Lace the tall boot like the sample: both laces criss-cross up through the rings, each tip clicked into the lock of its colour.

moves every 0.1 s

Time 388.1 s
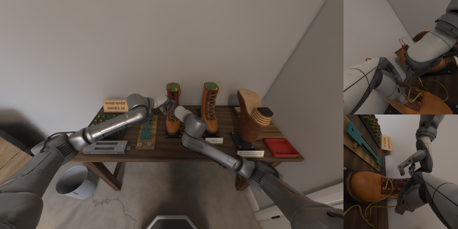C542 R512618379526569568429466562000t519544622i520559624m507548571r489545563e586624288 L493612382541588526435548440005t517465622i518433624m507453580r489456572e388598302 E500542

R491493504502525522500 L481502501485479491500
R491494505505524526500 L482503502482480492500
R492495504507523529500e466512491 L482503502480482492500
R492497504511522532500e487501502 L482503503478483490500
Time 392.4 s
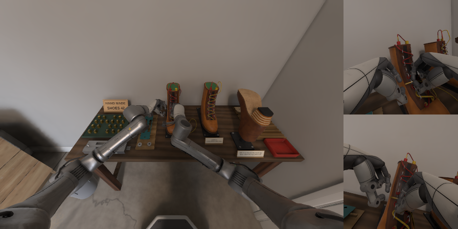C542 R497621390473571565520438576000t519544623i519559624m507548573r489544565e571629287 L486620391561573530484548414005t517465622i518433624m507453580r489456572e400622287 E500542

L508504499527496493500
L509505500522496494500
L510504500515497496500
L508503500
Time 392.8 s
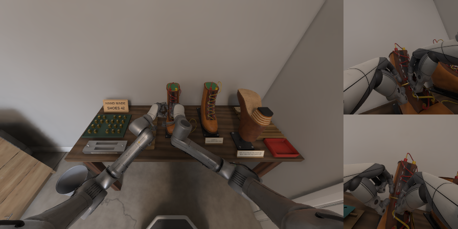C542 R496621390473571565520438576000t519544623i519559624m507548573r489544565e571629287 L489621392564555553493573432005t517465622i518433624m507453580r489456572e415636274 E500542

L505501500t500496500i500504500
L502500499t501495500i501506500
Lt501495500
Lt501495500i501506500
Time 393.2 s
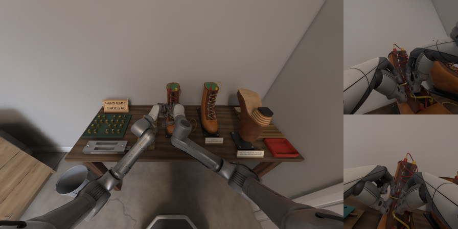C542 R497621390473571565520438576000t519544623i519559624m507548573r489544565e571629287 L490622392564554555494574434000t518461623i519438624m507453580r489456572e417636274 E500542

Lt501495500i500506500
Lt501495500
Rm500500501 Lt500497499i500503498r500500499
Lt500495498i501504497m500500498r500500498
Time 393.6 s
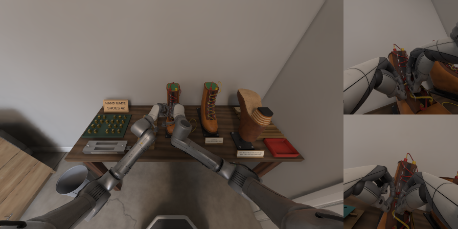C542 R497621391473571565520438576000t519544623i519559624m507548573r489544565e571629287 L490622392564554555494574434000t518457623i519442624m507453580r489456572e417636274 E500542

R500499499 Lt500496498m500500497r500500497
Lt500495498i501505498m500500497r500500497
Lt501494498i501505498m500500497r500500497
Rt500503499i500497498r500500501 Li501506498m500500497r500500497
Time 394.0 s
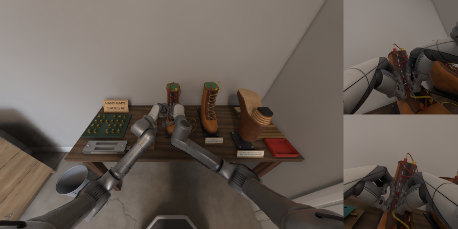C542 R496621390473571565520438576000t519544623i519559624m507548573r489544565e571629287 L490622392564554555494574433000t519456622i520443623m507453577r489456568e417636274 E500542

Rt500498499i500501499m499500502r500500503 Lt501493497i501507497m500500497
Rt499493499i500506499m499501504r500499505 Lt501492497m500500497r500499497
Rt498491500i499507500r500499505 Lt501491496i501508496m500500497
Rt498491500i499507500m500500502 Lt501490496r500499498
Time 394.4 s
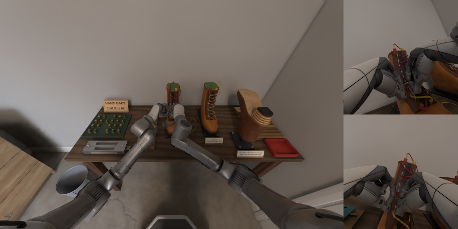C542 R496621390473571565520438576000t518540622i519563623m507548577r489543570e571629287 L490622392564554554494574433000t519456623i520443624m507453573r489455565e417636274 E500542

Rt499493500m500500502 Lt501491496m500500497r500499498
Rt499495500i499503500 Lt501494497i501504498r500499497
Rt499496501i499503501m500500502 Lt501494497m500499498
R500498498 Lt501494497m500499498
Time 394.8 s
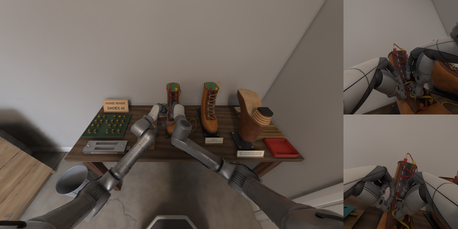C542 R497621390473571565520438576006t517534622i518566623m507548578r489543571e571629287 L490622392564554554494574433000t519456623i520443624m507453570r489454562e417636274 E500542

R501497497m500499501 L499499500t501494497
R501494494m500499501 L495499499500499501500
R500490490t500500501i499500500 L489498498500497501500
R496488488502497499500t500502500i500498500 L483495495499495502500
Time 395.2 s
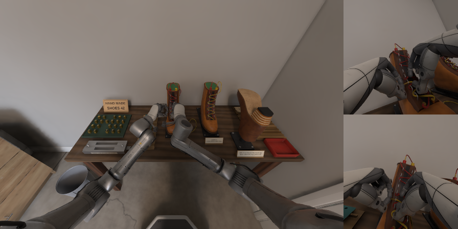C542 R497619388473571565520438576009t517532623i518568624m507547580r489543571e572630286 L488622392562555556494574433000t519456623i520443624m507452569r489454561e417637272 E500542

R491490489504492496500t500503500e511495503 L477492492498492504500
R486493492506488495500e514492506 L473491489498491505500
R482496496507487495500t500502499e511492507 L472490488498491505500t501493497i501505498
R483498499506490496500 L476491489498492504500t501492496i501506497
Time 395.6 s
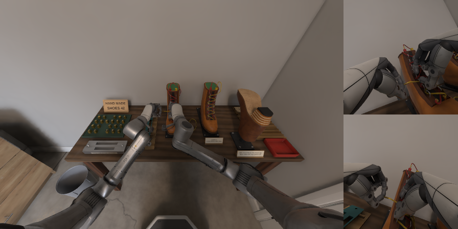C542 R491616385468568566505431573006t517535623i518567624m507547580r489543571e576627288 L476619388552560561498572430000t519456622i520443624m507452569r489454561e415639267 E500542

R487500500503494497500 L483493492498494503500t501491496i501507497r500499499
R493501500501497499500 L492496495499496501500t501490495i501508496
Lt501493497i501505498m500499499
R500499499 Li501504498
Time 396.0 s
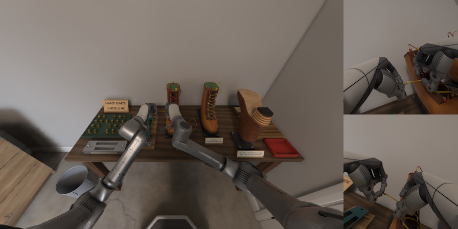C542 R487616385466567566499429571005t517535622i518567624m507547580r489543571e576627289 L472617386547562563501570429000t519456623i520443624m507452568r489453560e415640264 E500542

L500498499
Lm500500501
L500499499r500500501
hold
R500499500
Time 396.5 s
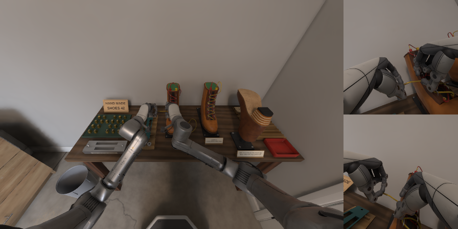C542 R487616385465567566499429571005t517535622i518567624m507547580r489543571e576627289 L471617386546562563501571429000t519456623i520443624m507451569r489453561e415640264 E500542

R499501502
R498503505
R497506507
R497506506501500499500
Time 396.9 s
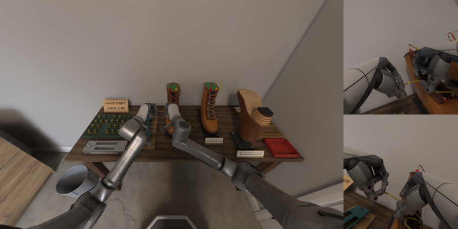C542 R486618388466567566499429571005t517535622i518567624m507547580r489543571e574627290 L471617386546562563501571429000t519456623i520443624m507451569r489453561e415640264 E500542

R498504505
hold
R500500500
R500499499i500499499
